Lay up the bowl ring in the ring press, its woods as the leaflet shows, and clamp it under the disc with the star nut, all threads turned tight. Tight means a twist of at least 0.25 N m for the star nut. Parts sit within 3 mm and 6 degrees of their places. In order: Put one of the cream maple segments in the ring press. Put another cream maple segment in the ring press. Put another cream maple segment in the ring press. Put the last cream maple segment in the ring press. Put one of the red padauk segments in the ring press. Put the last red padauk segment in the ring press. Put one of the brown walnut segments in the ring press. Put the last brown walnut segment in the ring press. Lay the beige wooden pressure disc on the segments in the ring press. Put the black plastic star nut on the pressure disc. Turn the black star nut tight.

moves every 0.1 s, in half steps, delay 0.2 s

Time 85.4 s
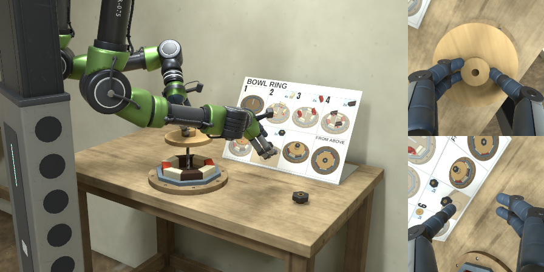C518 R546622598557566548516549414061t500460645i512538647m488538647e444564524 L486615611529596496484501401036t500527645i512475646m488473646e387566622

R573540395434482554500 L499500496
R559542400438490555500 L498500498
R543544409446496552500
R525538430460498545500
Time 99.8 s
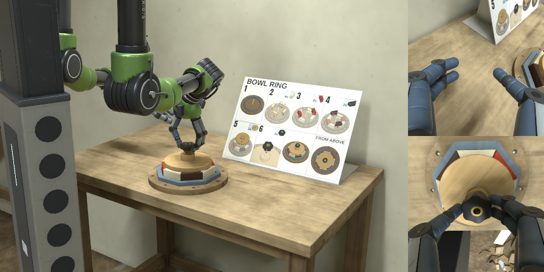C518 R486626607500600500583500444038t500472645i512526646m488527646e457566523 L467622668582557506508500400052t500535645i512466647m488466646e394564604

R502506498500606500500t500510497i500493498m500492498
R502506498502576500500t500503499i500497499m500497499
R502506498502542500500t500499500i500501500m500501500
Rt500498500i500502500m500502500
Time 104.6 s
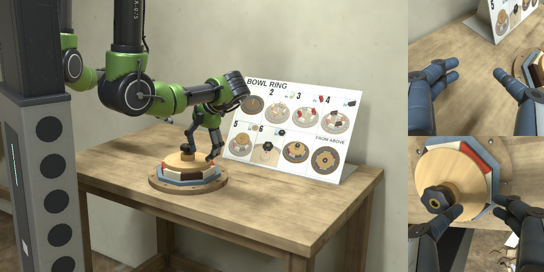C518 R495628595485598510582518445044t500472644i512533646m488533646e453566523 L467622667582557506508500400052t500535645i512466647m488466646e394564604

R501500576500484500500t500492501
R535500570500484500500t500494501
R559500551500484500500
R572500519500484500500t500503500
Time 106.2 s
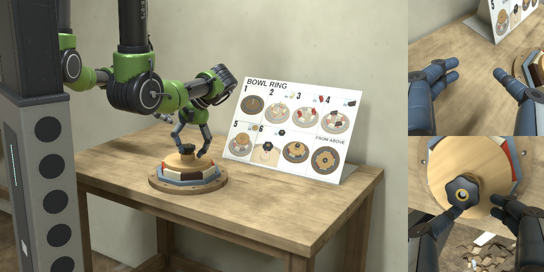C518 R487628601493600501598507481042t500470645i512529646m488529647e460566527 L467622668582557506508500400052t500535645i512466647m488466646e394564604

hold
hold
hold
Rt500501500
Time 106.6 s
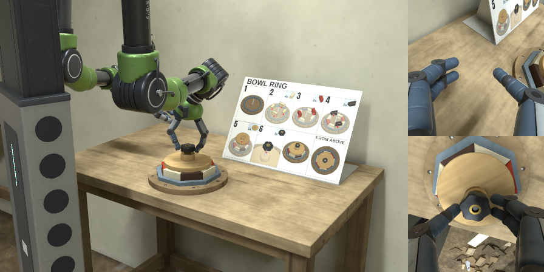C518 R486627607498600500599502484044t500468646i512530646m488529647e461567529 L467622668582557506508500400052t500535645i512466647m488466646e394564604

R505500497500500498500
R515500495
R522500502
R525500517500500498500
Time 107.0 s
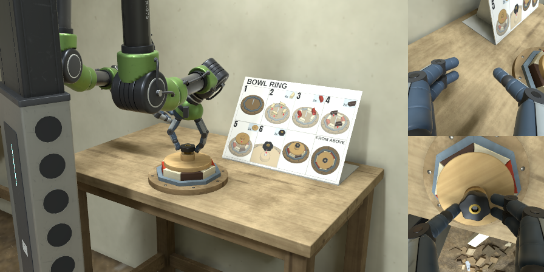C518 R487627606499600500599501484045t500468646i512530646m488529647e461567529 L467622668582557506508500400052t500535645i512466647m488466646e394564604

R508500532t500506499
R479500543t500509499
R460500524t500511499
R462500484t500506499
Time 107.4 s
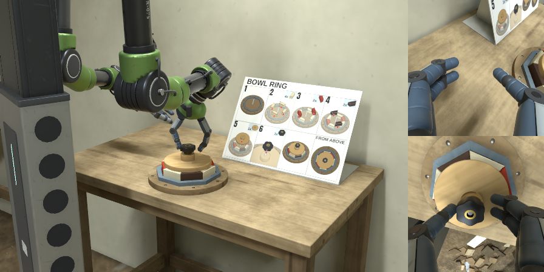C518 R489627609499600500599501484049t500464646i512530646m488529647e463567532 L467622668582557506508500400052t500535645i512466647m488466646e394564604

R472500447t500499500
R477500424m500495499
R493500433m500492499
R527500459i500494499m500493499
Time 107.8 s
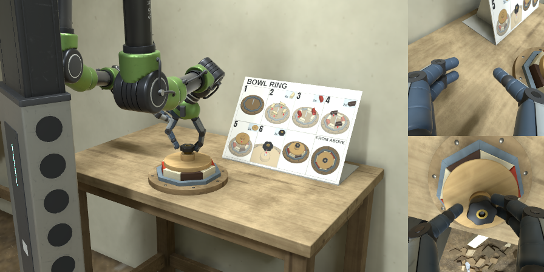C518 R484627608500600500599500484046t500471645i512533647m488536647e462567529 L468622668582557506508500400052t500535645i512466647m488466646e394564604

R546500493i500491499m500498500
R540500525
R524500542i500499500m500501500
R518500553m500501500
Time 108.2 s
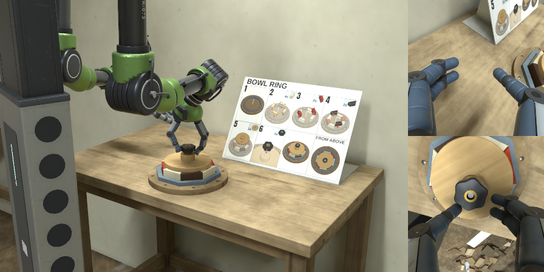C518 R486627601499600501599501484043t500469645i512531646m488529646e459566525 L467622668582557506508500400052t500535645i512466647m488466646e394564604

R503498554t500507499
R477498552t500510499
R459498528t500512498
R460500484t500507499
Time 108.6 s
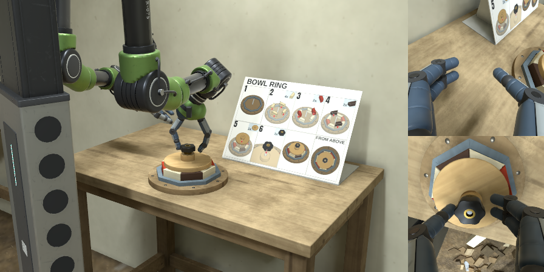C518 R489627609499600500599501484049t500463646i512529646m488529646e463567532 L467622668582557506508500400052t500535645i512466647m488466646e394564604

R472498447t500501500
R475500423t500498501
R494500431t500497501m500491499
R526502454m500492499
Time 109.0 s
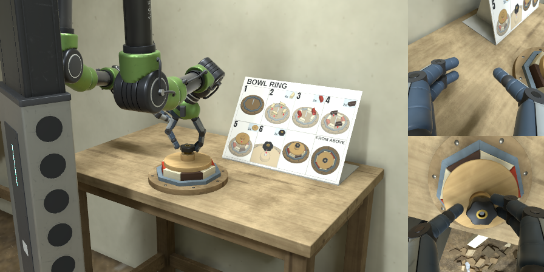C518 R484627608500600500599500484045t500472645i512532647m488536647e462567530 L468622668582557506508500400052t500535645i512466647m488466646e394564604

R544500493i500490499m500498500
R540498525i500495500
R518500541i500499500m500502500
R502498547
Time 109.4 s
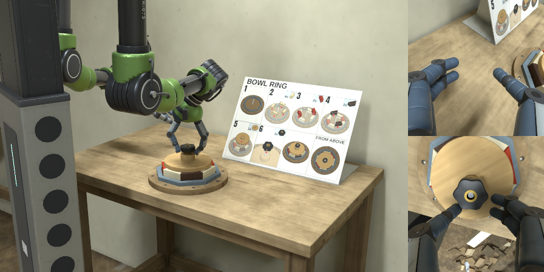C518 R487627602499600501599501484043t500469646i512530646m488528646e459566525 L467622668582557506508500400052t500535645i512466647m488466646e394564604

R494498538t500506499m500501500
R489498512500502498500t500508499
R486500491t500508498
Rt500507499
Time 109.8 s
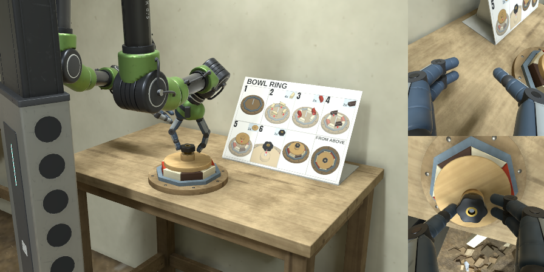C518 R488627608499600500599501484048t500465646i512529647m488530646e462567531 L467622668582557506508500400052t500535645i512466647m488466646e394564604

Rt500506499
hold
Rt500501500i500492500m500492500
R500498498t500499500i500488500m500488500
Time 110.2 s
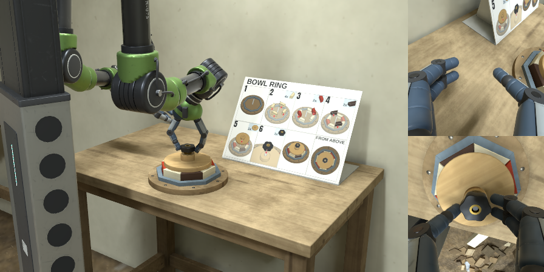C518 R486627606500600500599500484043t500470645i512529647m488530646e461567529 L467622668582557506508500400052t500535645i512466647m488466646e394564604

Ri500496500m500488500
Rt500505499i500497499m500498499
Rt500517496i500490497m500493497
Rt500526491i500483494m500486494
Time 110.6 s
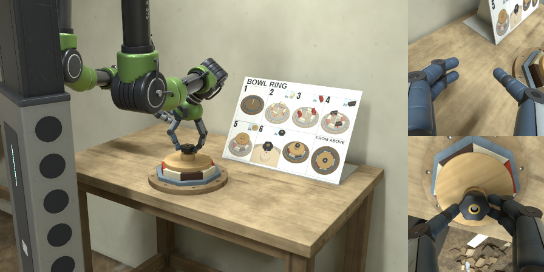C518 R487627606500600500599500483039t500468645i512526647m488523647e461566529 L468622668582557506508500400052t500535645i512466647m488466646e394564604

Rt500521494i500486495m500488496
Rt500519494i500485495
Rm500487496
hold
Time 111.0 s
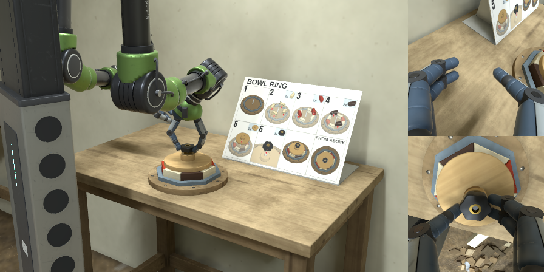C518 R486628606500600500599500484037t500471645i512526647m488524646e461567529 L467622668582557506508500400052t500535645i512466647m488466646e394564604

hold
R498498498500530500500
R498498498500560500500
R498498498500586500500t500520494i500484495m500486495
R500498498502590500500t500522493i500482495m500484495
R498500498500500500500t500525491i500480493m500482493
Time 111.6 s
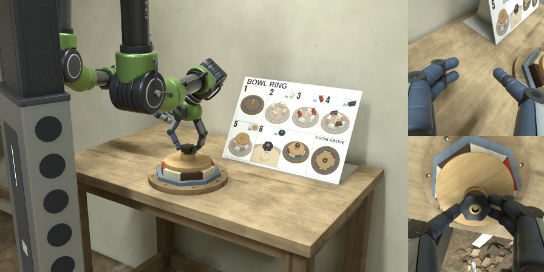C518 R486628606500600500597500477037t500471645i512526647m488524646e460566527 L467622668582557506508500400052t500535645i512466647m488466646e394564604

Rm500482494
hold
Rm500483494
hold
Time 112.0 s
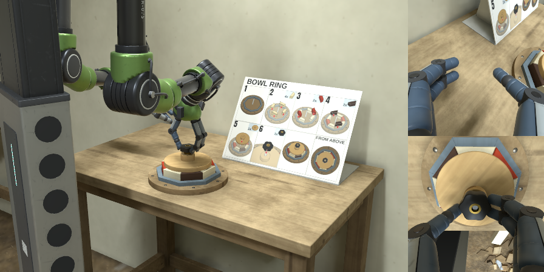C518 R486628606500600500589499455036t500471645i512526646m488523646e458566524 L467622668582557506508500400052t500535645i512466647m488466646e394564604

hold
R500498498500504500500t500526491i500478493m500482494
R500498500500514500500
R500498500500520500500
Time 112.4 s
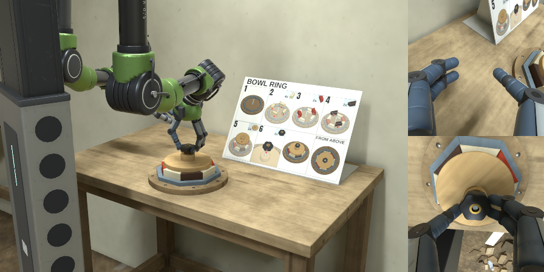C518 R486628606500600499591500459036t500471644i512526646m488523646e459566525 L467622668582557506508500400052t500535645i512466647m488466646e394564604

R500498500500524500500
R500498500502520500500
hold
hold
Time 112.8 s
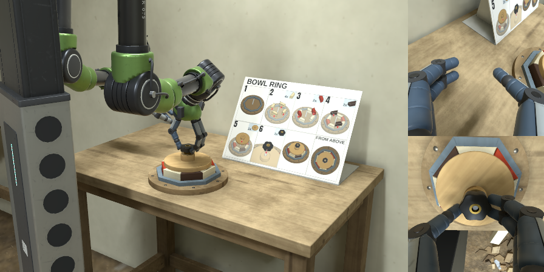C518 R486628606500600499587499451036t500471645i512526646m488523646e458566524 L467622668582557506508500400052t500535645i512466647m488466646e394564604

hold
Rt500524492i500480494m500482494
Rt500512497i500490498m500491498
Rt500499500i500500501m500500501
Rt500498500i500501500m500501500
Rt500498500i500503500m500502500
Rt500497500i500504499m500503499
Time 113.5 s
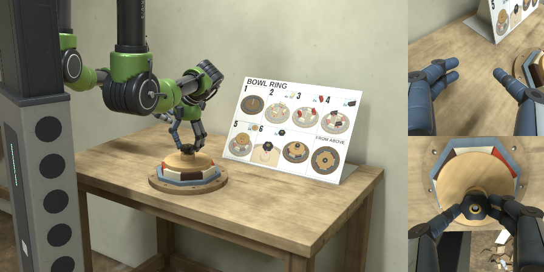C518 R486627606500600500585500447039t500469645i512527647m488525647e457566523 L467622668582557506508500400052t500535645i512466647m488466646e394564604

R498500498t500492500i500510499m500512499
Rt500490501i500510500m500513500
Rt500495500i500507500m500509500
Rt500499500
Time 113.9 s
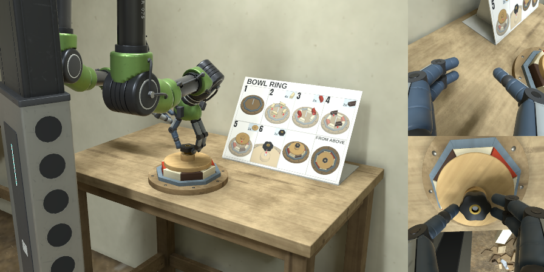C518 R486627606500600500584500446052t500464645i512533646m488532646e457566523 L467622668582557506508500400052t500535645i512466647m488466646e394564604

hold
R498488500
R498470500
R499450496503500496500
R496440491509500494500
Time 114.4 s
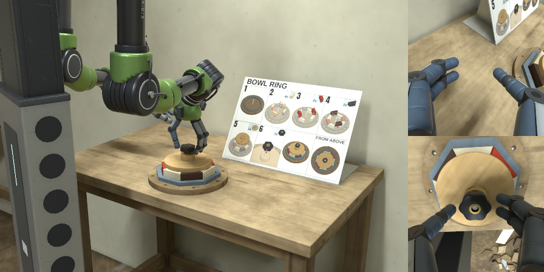C518 R486627606500600500584500446061t500460645i512538647m488538646e457566523 L467622668582557506508500400052t500535645i512466647m488466646e394564604

R491434476523500488500
R485432456539498479500
R479432434548498473500
R473438421549498469500
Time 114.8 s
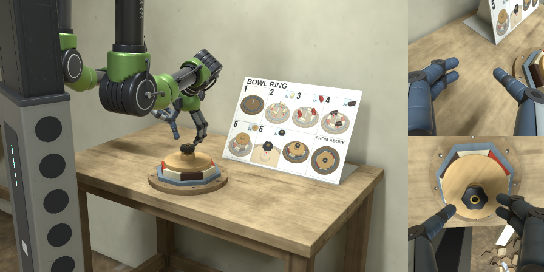C518 R486618605503600505584500446061t500460645i512538647m488538646e455565519 L467622668582557506508500400052t500535645i512466647m488466646e394564604

R473448423541500472500
R477462434527502479500
R485476454513504486500
hold
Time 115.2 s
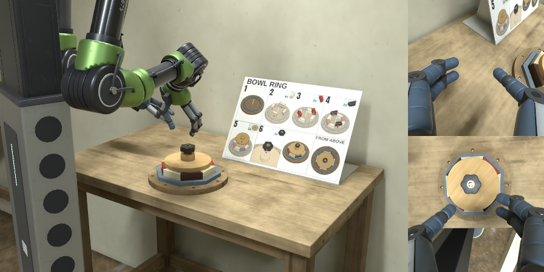C518 R482608595517594530585502447061t500460645i512538646m488538646e439557497 L467622668582557506508500400052t500535645i512466647m488466646e394564604

hold
hold
hold
hold
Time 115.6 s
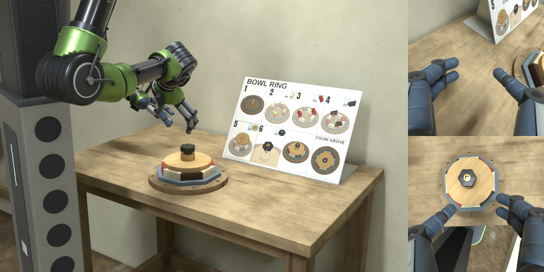C518 R481605589523591535584500446061t500460645i512538646m488538646e433551490 L467622668582557506508500400052t500535645i512466647m488466646e394564604

hold
hold
hold
hold
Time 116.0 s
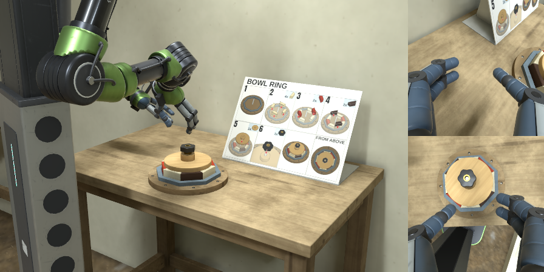C518 R481605589523591535584500446061t500460645i512538646m488538646e433551490 L467622668582557506508500400052t500535645i512466647m488466646e394564604

hold
hold
hold
hold
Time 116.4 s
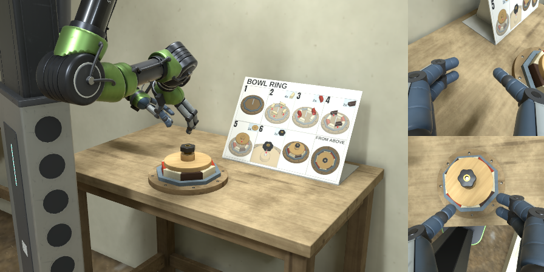C518 R481605589523591535584500446061t500460645i512538646m488538646e433551490 L467622668582557506508500400052t500535645i512466647m488466646e394564604

hold
hold
hold
hold
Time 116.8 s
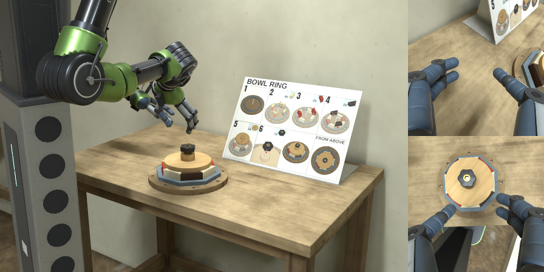C518 R481605589523591535584500446061t500460645i512538646m488538646e433551490 L467622668582557506508500400052t500535645i512466647m488466646e394564604

done
